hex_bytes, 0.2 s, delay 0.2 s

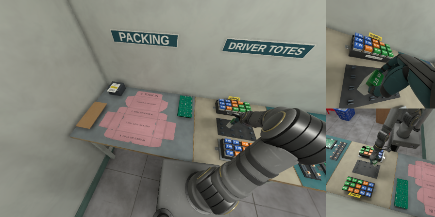R 455 611 386, -11 98 14, 75 -1 66, 23, tips 13 14 104, 13 62 106, 6 37 60. Base. Camera 752, 0 78 62, 100 0 0

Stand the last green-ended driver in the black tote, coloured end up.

5B1833776775864A22C4B800800800800800800800800800800800800
